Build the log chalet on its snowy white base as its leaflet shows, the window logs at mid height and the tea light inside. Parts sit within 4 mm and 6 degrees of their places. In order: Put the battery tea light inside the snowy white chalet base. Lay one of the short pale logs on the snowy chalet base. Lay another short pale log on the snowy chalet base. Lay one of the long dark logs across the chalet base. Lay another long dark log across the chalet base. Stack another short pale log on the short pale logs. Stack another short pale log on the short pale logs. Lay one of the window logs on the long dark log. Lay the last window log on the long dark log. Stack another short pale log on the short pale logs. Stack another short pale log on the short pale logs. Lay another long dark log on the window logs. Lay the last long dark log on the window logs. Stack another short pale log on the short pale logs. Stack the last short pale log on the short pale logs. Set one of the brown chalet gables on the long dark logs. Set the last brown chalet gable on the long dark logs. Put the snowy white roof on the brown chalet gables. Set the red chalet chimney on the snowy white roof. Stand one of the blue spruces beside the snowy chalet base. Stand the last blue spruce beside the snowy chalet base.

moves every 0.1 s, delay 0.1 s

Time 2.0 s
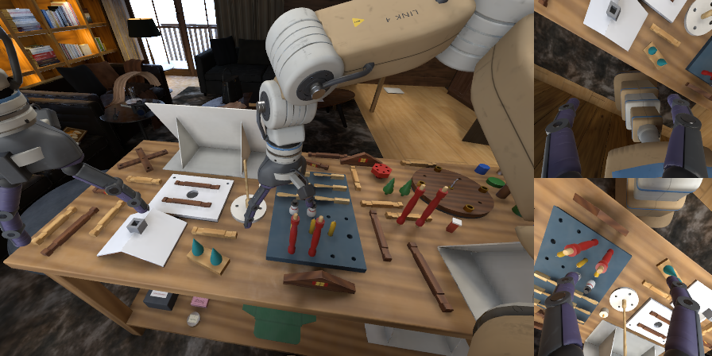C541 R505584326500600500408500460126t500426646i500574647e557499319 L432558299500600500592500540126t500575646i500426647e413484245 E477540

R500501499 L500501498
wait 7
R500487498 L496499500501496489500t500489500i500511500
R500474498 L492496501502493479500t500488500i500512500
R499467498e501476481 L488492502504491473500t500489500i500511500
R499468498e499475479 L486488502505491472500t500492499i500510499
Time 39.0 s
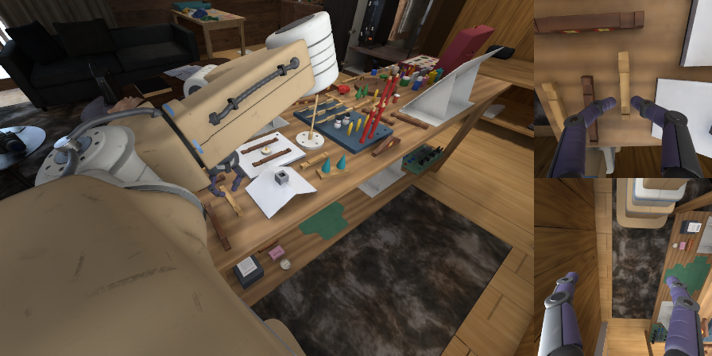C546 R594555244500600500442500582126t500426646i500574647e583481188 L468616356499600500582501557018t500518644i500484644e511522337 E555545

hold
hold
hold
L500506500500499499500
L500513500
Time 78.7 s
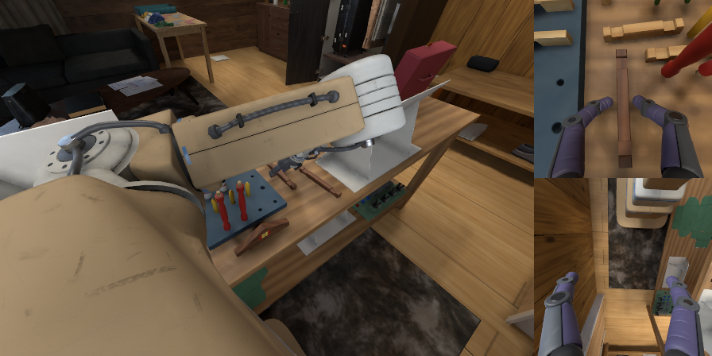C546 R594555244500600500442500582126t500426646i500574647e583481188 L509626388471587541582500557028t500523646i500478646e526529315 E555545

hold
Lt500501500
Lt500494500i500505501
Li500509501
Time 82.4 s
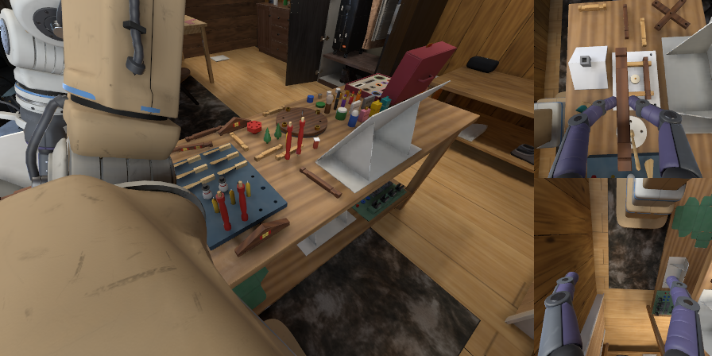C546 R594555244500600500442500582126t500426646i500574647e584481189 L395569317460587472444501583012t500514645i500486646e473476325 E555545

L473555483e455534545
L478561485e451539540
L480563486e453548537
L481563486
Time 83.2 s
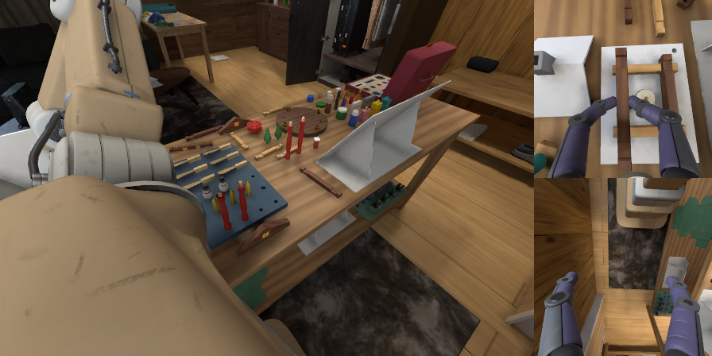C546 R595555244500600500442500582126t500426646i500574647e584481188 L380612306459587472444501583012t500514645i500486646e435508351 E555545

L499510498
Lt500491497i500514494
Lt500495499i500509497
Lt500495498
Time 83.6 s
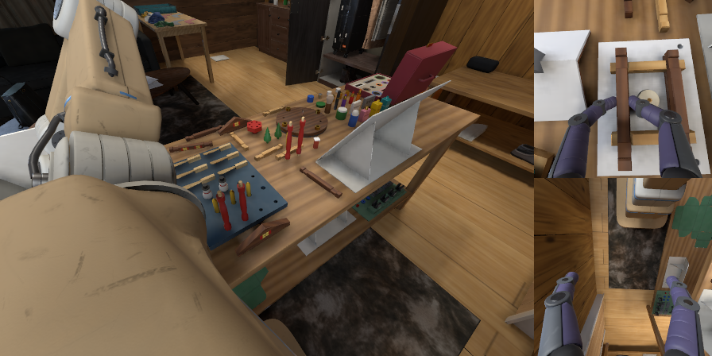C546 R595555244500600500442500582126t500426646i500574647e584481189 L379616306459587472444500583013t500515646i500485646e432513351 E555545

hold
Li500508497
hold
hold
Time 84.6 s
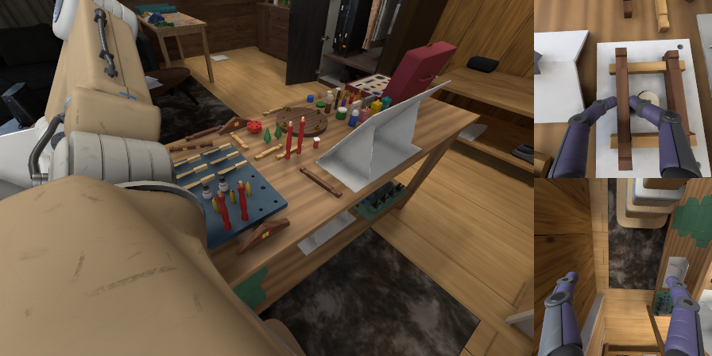C546 R595555244500600500442500582126t500426646i500574647e584481189 L378617306458587472444500583014t500515646i500485646e431514351 E555545

L499506499
L499506499
L500506499
L500506499
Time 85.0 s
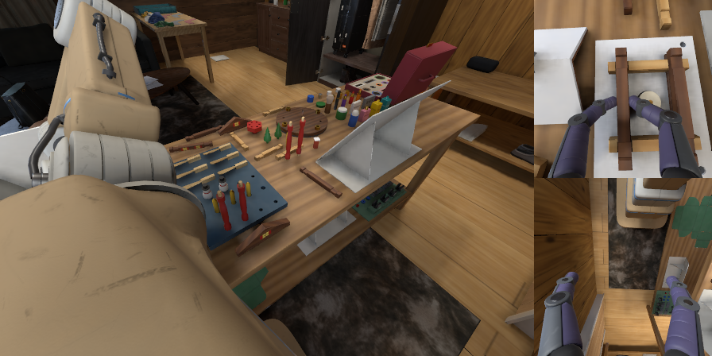C546 R595555244500600500442500582126t500426646i500574647e584481189 L378619306459587472444500583014t500515646i500485646e430515352 E555545

L500504499
hold
hold
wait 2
L500501498
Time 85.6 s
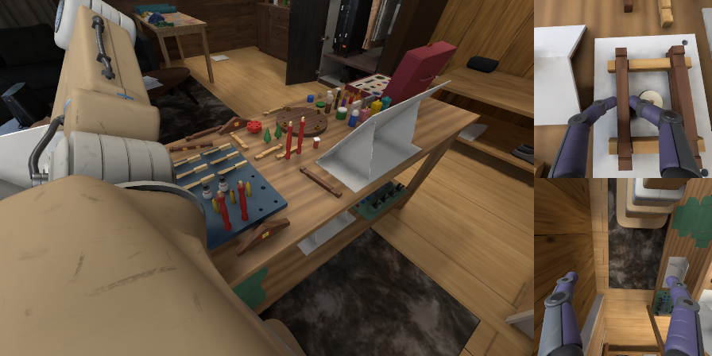C546 R595555244500600500442500582126t500426646i500574647e584481189 L378620306458587472444500583014t500515646i500485646e429516352 E555545

hold
hold
L500501499
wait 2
L500501499t500497499i500505498
Lt500499500i500501500
Lt500502500i500498500
Lt500504500i500496500
Lt500507500i500493500
hold
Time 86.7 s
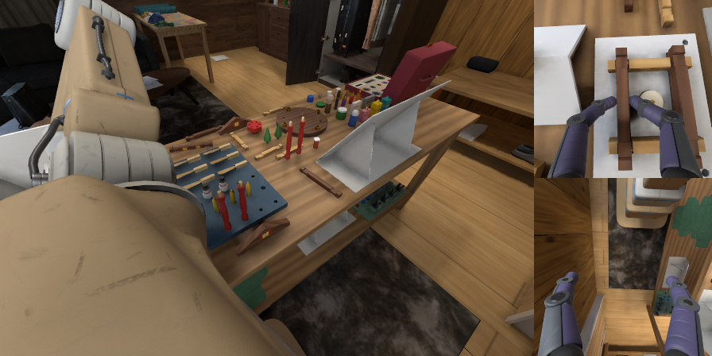C546 R595555244500600500442500582126t500426646i500574647e584481189 L378620306459587472444500583019t500518646i500483646e429516352 E555545

hold
hold
L500499499
L500494499
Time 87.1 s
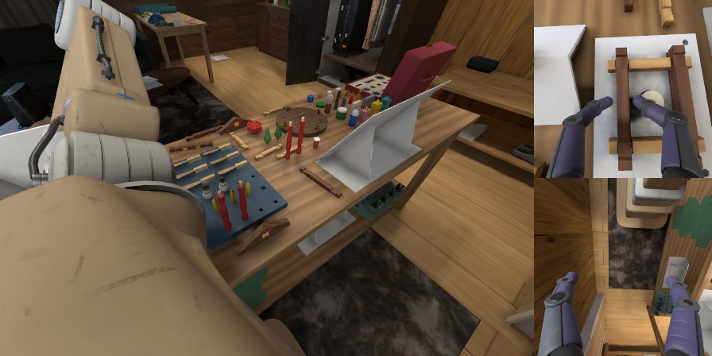C546 R595555244500600500442500582126t500426646i500574647e584481189 L378620306459587472444500583029t500523646i500477647e429516352 E555545

L501484500501500499500
L504470502
L507456505501500499500e529459493
L511446509501500498500e539451487
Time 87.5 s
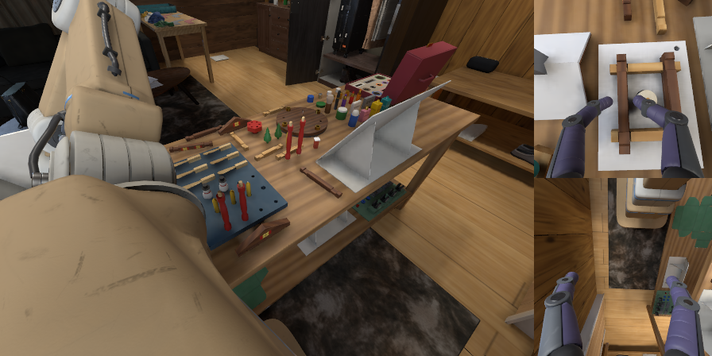C546 R595555244500600500442500582126t500426646i500574647e584481189 L380611307459587473444500583029t500523646i500477647e433511351 E555545

L514442511502500497500e546450482
L515441512502500497500e551454477
L515442513502499497500e551460473
L516442514502499496500
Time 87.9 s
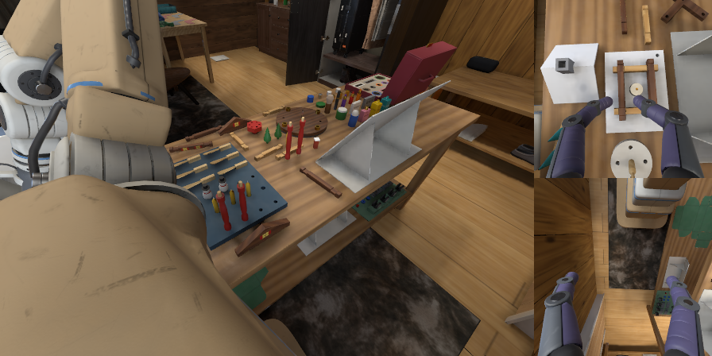C546 R595555244500600500442500582126t500426646i500574647e584481189 L385587312461589475445499583030t500523646i500477647e450492345 E555545

L520448518502499496500
L526462523503499495500
L533475531504499494500
L540488537505499492500
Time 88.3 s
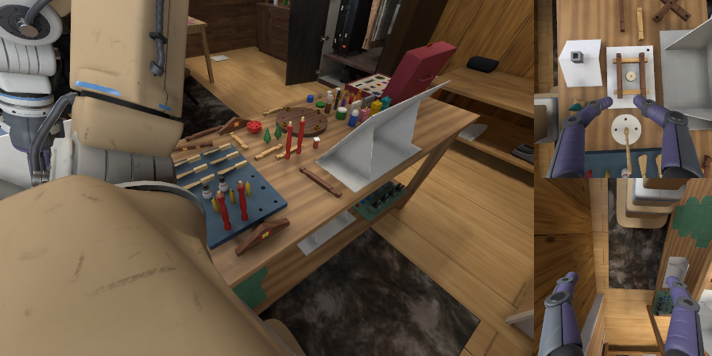C546 R595555244500600500442500582126t500426646i500574647e584481189 L395568321467592479444498583030t500523646i500477647e469482335 E555545

L545496541506499492500e525492479
L547500542506499491500e518491479
L547500542506499491500e512492481
L547500542506499491500e507493484
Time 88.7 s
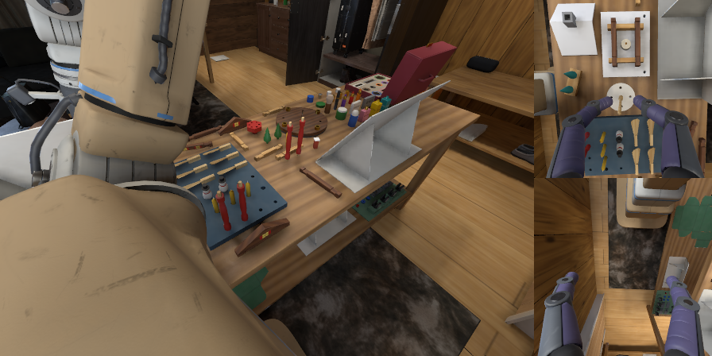C546 R594555244500600500442500582126t500426646i500574647e584481189 L413566338477596486443498582030t500523646i500477647e480479327 E555545

L547500543507499491500e502492486
L546501542507499491500e497493489
L546501542507499491500e494494493
L548501543507499491500e491495496
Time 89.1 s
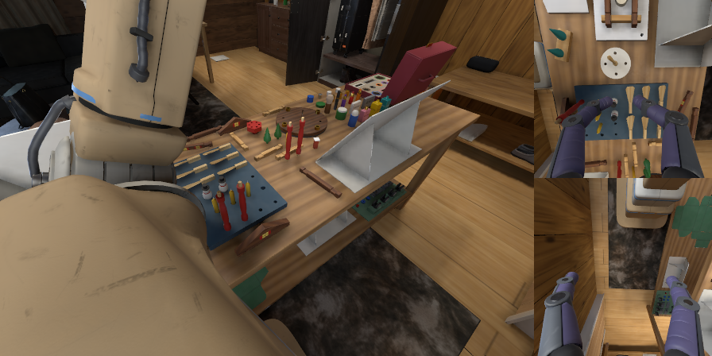C546 R594555244500600500442500582126t500426646i500574647e584481189 L432566356488599494442498581030t500523646i500477647e482477323 E555545

L547500543507498491500
L547501543507498491500
L547505543506499491500
L545512540506499491500
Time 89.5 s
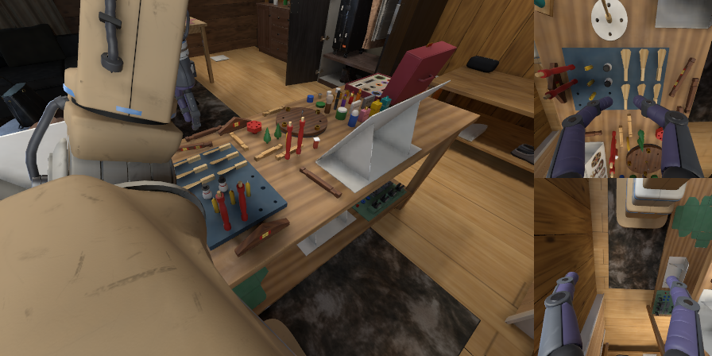C546 R594555244500600500442500582126t500426646i500574647e584481189 L451566374498600502440497580030t500523646i500477647e479476323 E555545

L543522538506499491500
L538532535506499492500
L537540533506499492500
L536543532506499493500
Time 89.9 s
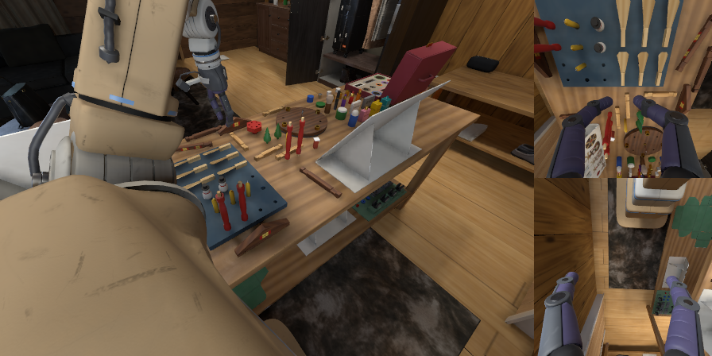C546 R594555244500600500442500582126t500426646i500574647e584481188 L468576390508599508439499579030t500523646i500477647e477482332 E555545

L536545532506499493500
L535545532506499493500
L535544532506499492500
L535544532506499492500
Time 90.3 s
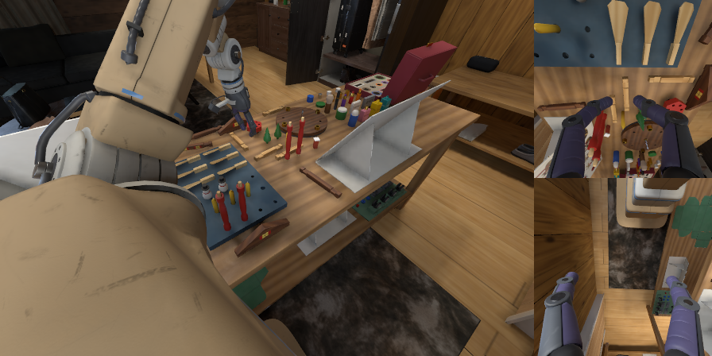C546 R594555244500600500442500582126t500426646i500574647e584481188 L483594403517598514438499579030t500523646i500477647e479494343 E555545

L534543531505498493500e507545523
L529539527505498494500e512548518
L523534521504499495500e510544513
L515524512503500496500e504531509
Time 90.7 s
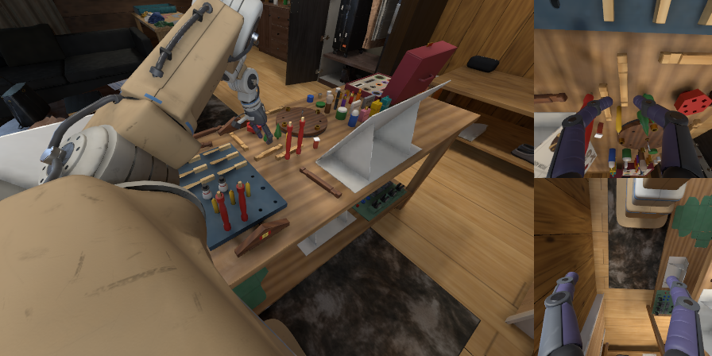C546 R594555244500600500442500582126t500426646i500574647e584481188 L495609414523595519437500578030t500523646i500477647e482512353 E555545

L507513506e503516503
L502505502
L500502500501499499500
hold
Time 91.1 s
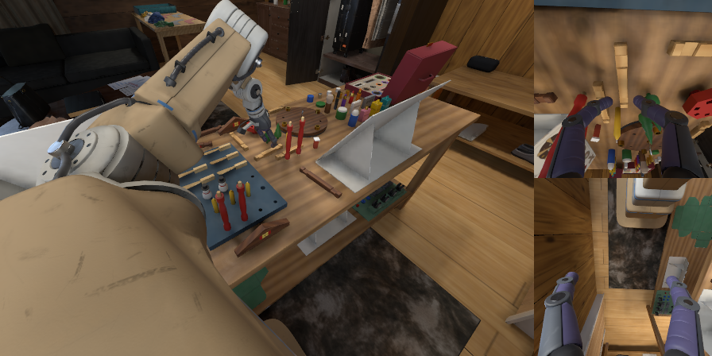C546 R594555244500600500442500582126t500426646i500574647e584481188 L499615418526594521437500578030t500523646i500477647e483521355 E555545

hold
hold
L499506499
L499514499e503514502
L499522499e506522502
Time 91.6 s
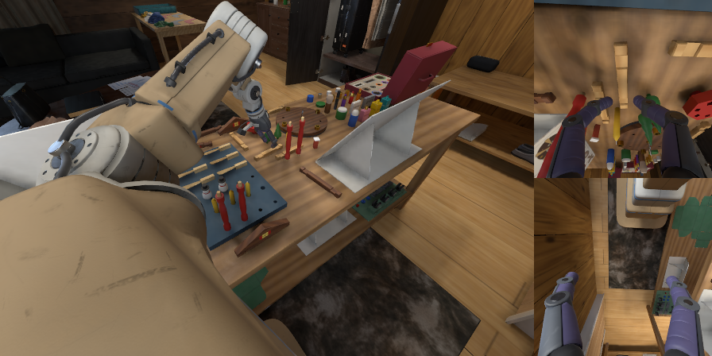C546 R594555244500600500442500582126t500426646i500574647e584481188 L499617419527594522437500577030t500523646i500477647e483522355 E555545

L500524499e505523502
L500520499500500500500e503519503
L499512499e501512502
L499505498
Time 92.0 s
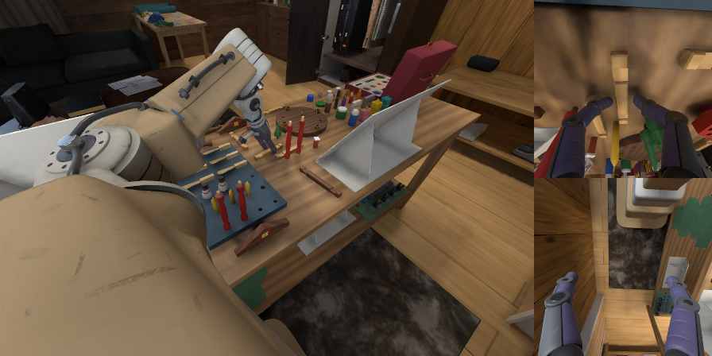C546 R594554244500600500442500582126t500426646i500574647e583481188 L498625419526594522437500577030t500523646i500477647e485531356 E555545

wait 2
L500500499
hold
Lt500495500i500505500
hold
Lt500495500i500505500
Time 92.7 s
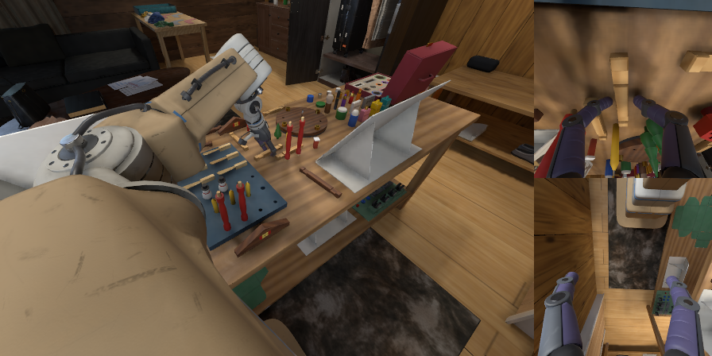C546 R594555244500600500442500582126t500426646i500574647e584481188 L498626419526594522437500577028t500523646i500478647e485533356 E555545

Lt500495500i500505500
Lt500495500i500505500
Lt500497499i500505499
Lt500491496i500515494
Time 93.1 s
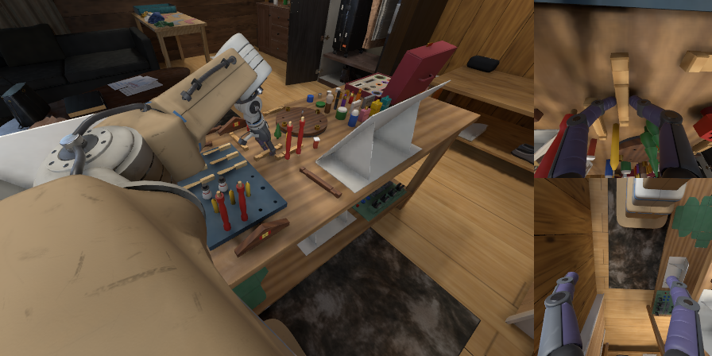C546 R594555244500600500442500582126t500426646i500574647e584481188 L498626419526594522437500577016t500516646i500483647e485533356 E555545

Lt500485493i500523489
Li500521490
L500495498t500485494i500521490
L499487498i500522490
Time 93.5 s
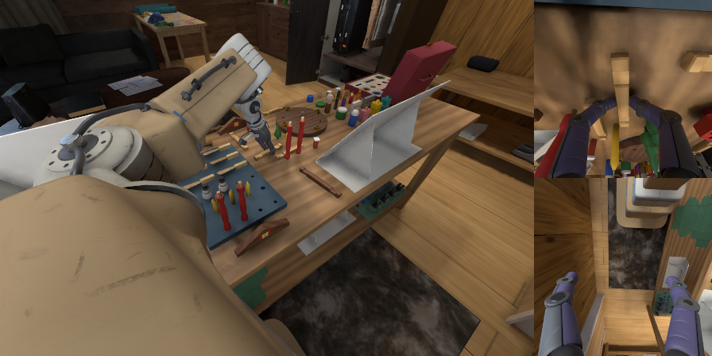C546 R594555244500600500442500582126t500426646i500574647e584481188 L498626419526594522437500577012t500515645i500486646e485533356 E555545

L498473496
L496460493
L493448490
L490440488
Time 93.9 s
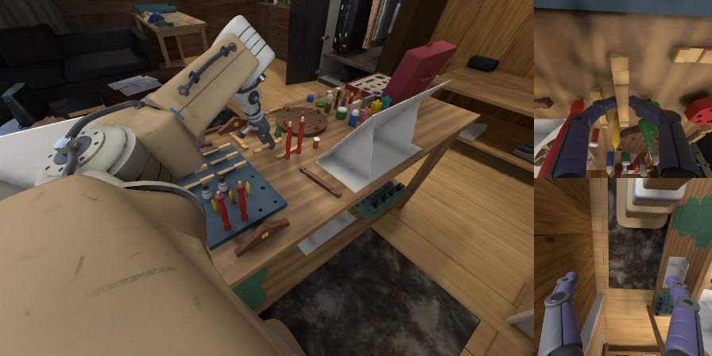C546 R594555244500600500442500582126t500426646i500574647e584481188 L498616418527594522437500577012t500514645i500485646e486524354 E555545

L489436487
L489438486
L489440487
L490446488t500486494i500521491
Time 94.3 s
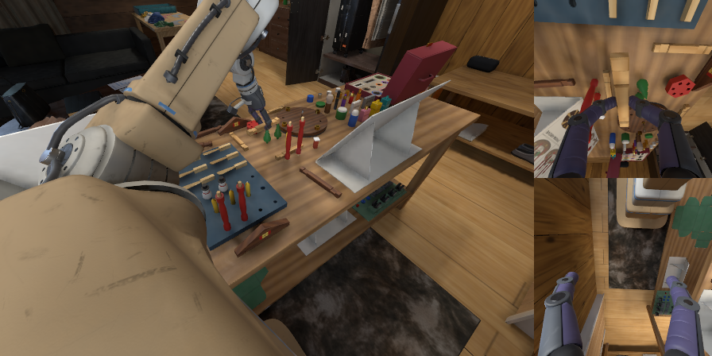C546 R594555244500600500442500582126t500426646i500574647e584481188 L494591413527594523436499577012t500514645i500485646e487506348 E555545

L492458490
L495471493
L498487496
hold
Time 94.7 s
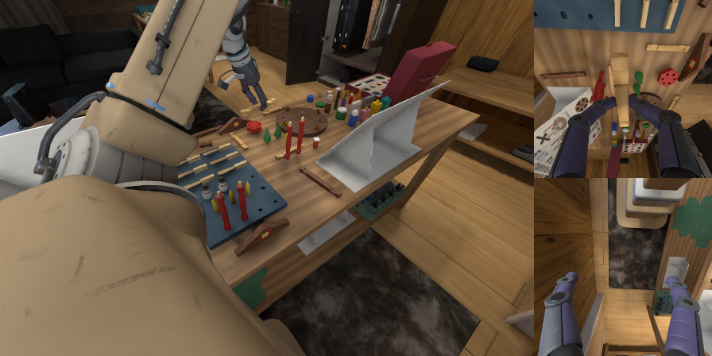C546 R594555244500600500442500582126t500426646i500574647e584481188 L490573410527594522436500577012t500514645i500485646e484495342 E555545

L500500498
hold
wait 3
L500499497
hold
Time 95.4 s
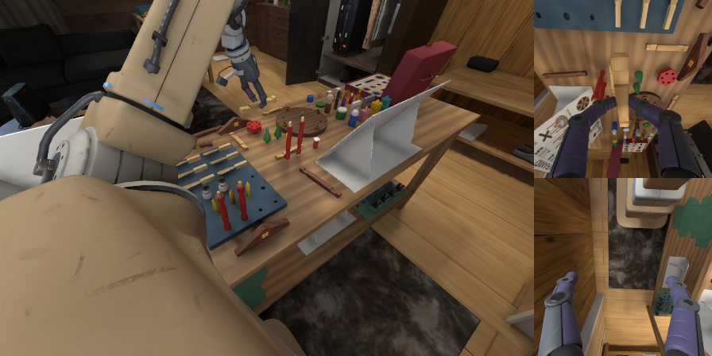C546 R594555244500600500442500582126t500426646i500574647e584481188 L490572410526594522437500577012t500514645i500485646e483494342 E555545

hold
hold
hold
B495500500
B486500500
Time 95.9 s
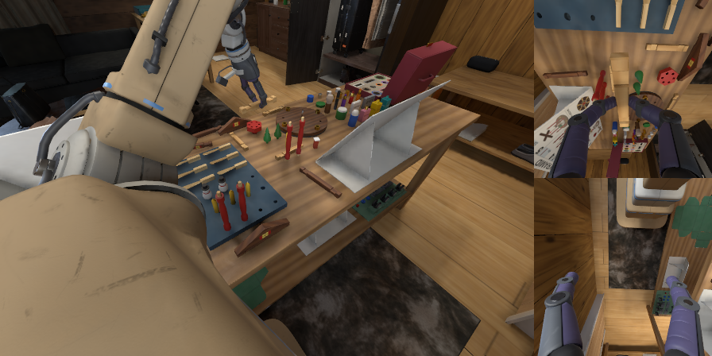C546 R594555244500600500442500582126t500426646i500574647e584481188 L490572409526594522437500577012t500514645i500485646e484494342 E555545

B476500500
B467500500
L498500497 B457500500
B448500500
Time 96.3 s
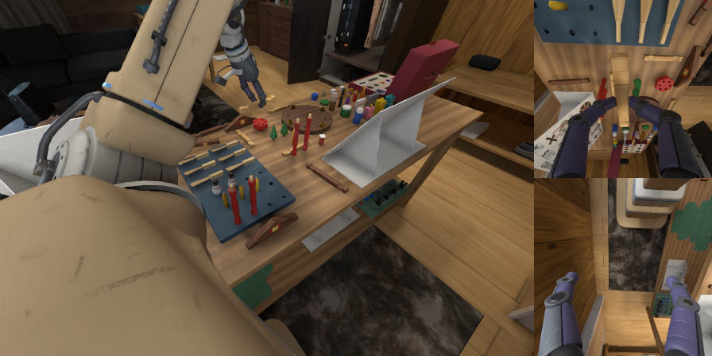C546 R594555244500600500442500582126t500426646i500574647e585480188 L490572409526594522437500577012t500514645i500485646e485494342 E555545

B441500500
B436500500
B432500500
B429500500
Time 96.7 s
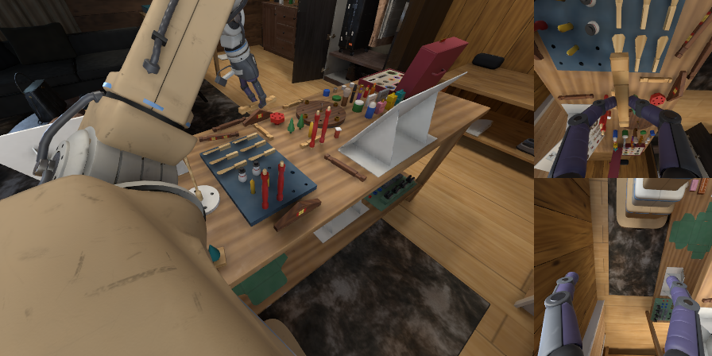C546 R594555244500600500442500582126t500426646i500574647e586480190 L490572409527594522437500577012t500514645i500485646e486494343 E555545

B427499500
B428499500
B430500501
B433500501
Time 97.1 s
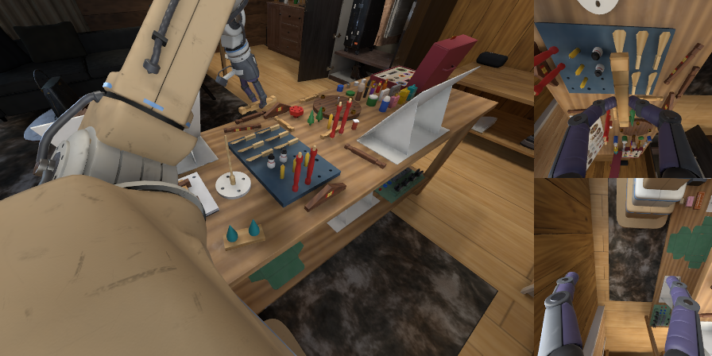C546 R594555244500600500442500582126t500426646i500574647e587481190 L490572409527594522437500577012t500514645i500485646e487494344 E555545

B438500500
B445500500
B453500500
B461500500
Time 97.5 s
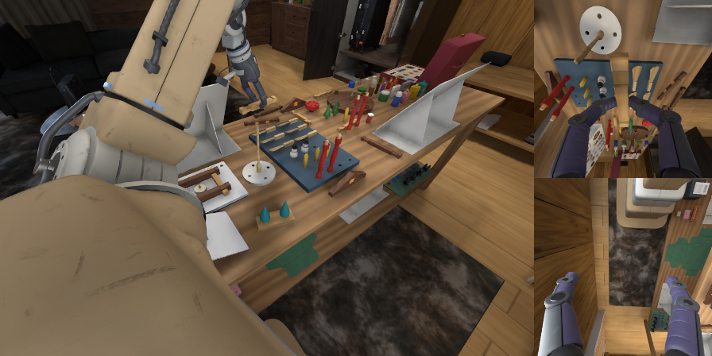C546 R595555244500600500442500582126t500426646i500574647e586481190 L491572410527594522437500577012t500514645i500485646e486494344 E555545

B470500500
B481500500
B491500500
hold
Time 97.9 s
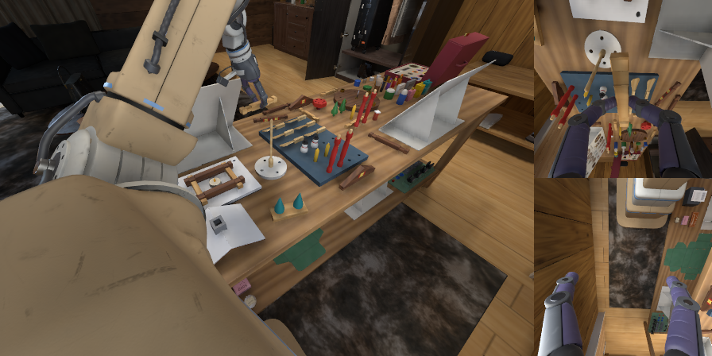C546 R595555244500600500442500582126t500426646i500574647e585481189 L491572410527594522437500577012t500514645i500485646e485495343 E555545

hold
hold
hold
hold
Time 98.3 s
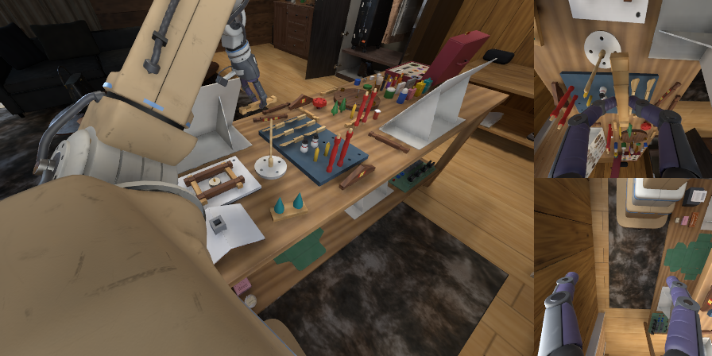C546 R594555244500600500442500582126t500426646i500574647e583481188 L490572409526594522437500577012t500514645i500485646e483494342 E555545

hold
hold
L493500492
R499501498 L486500483
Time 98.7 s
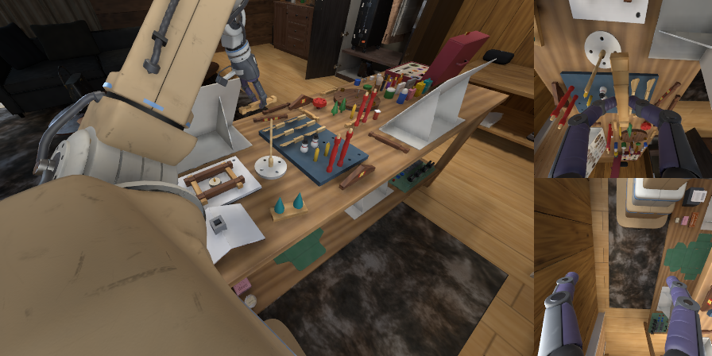C546 R594555244500600500442500582126t500426646i500574647e584481188 L490572409526594522437500577012t500514645i500485646e484494342 E555545

L477500472500503501500
L471500466500507502500
L472500469499516504500e492488493
L477502475498526506500e485491499
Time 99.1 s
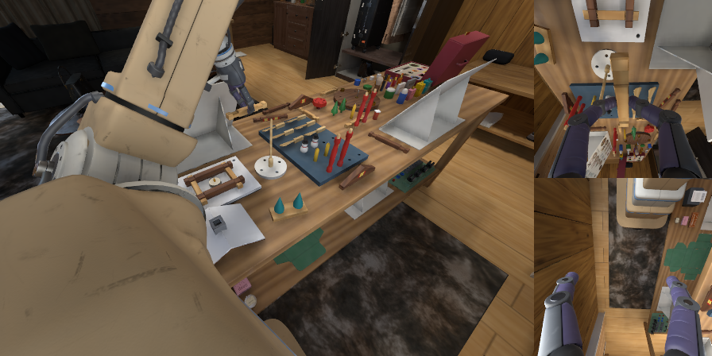C546 R594555244500600500442500582126t500426646i500574647e583481188 L482572400526594521440499580012t500514645i500485646e485491338 E555545

L483509481498535507500e482497506
L487518486497540506500e483505512
L489528488497542505500e485514518
L490537489497542503500e490522522
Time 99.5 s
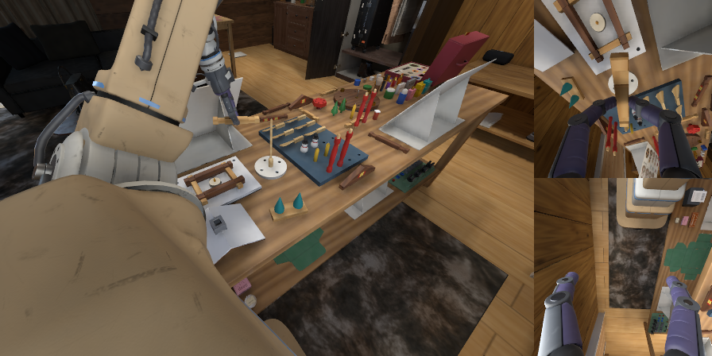C546 R594555244500600500442500582126t500426646i500574647e584481188 L474577391525597504489498599012t500514645i500485646e479490340 E555545

L490543488497542500500e490526523
L490545488497543498500e490531523
L489547488497543496500e488533522
L490546489497541495500e488534520
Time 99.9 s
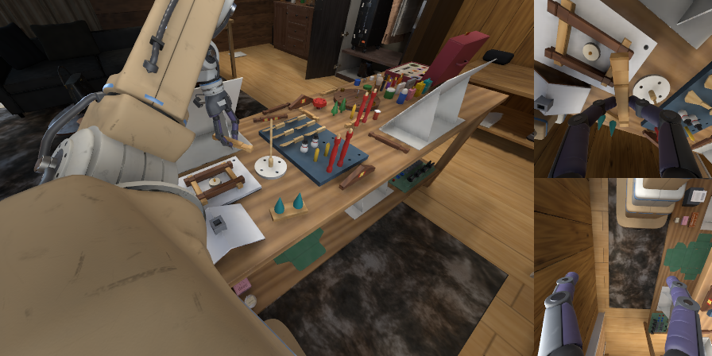C546 R594555244500600500442500582126t500426646i500574647e584480188 L470594386522597485548502588012t500514645i500485646e475501350 E555545

L491542490498534495500
L493537492498526495500
L496526495499516496500
L498516497500507498500
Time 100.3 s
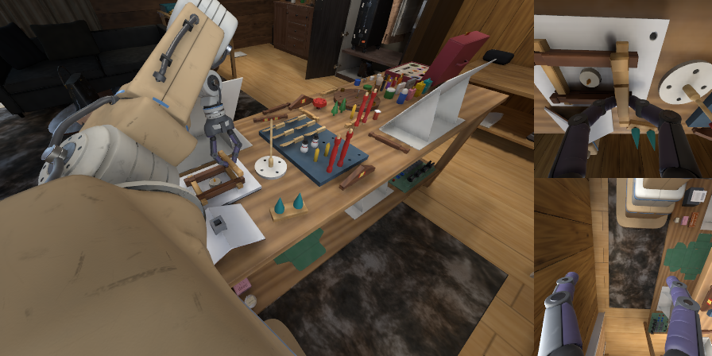C546 R594555244500600500442500582126t500426646i500574647e584481188 L467611383519594472581501559012t500514645i500485646e471516357 E555545

L500508498
hold
hold
hold
hold
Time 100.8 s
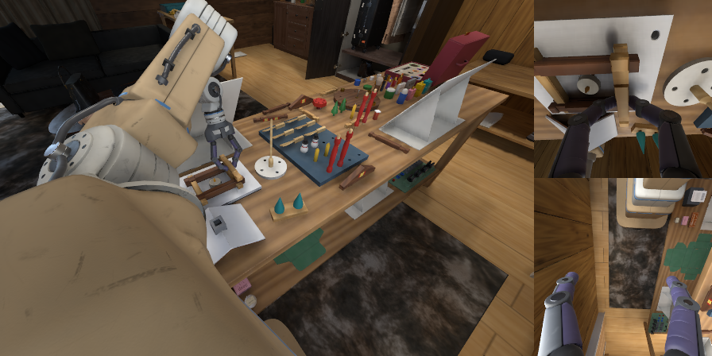C546 R594555244500600500442500582126t500426646i500574647e584481188 L467614383519594472583500556012t500514645i500485646e470520358 E555545

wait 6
L500502498500501500500
L501504498
L501506498500501500500
L500506498
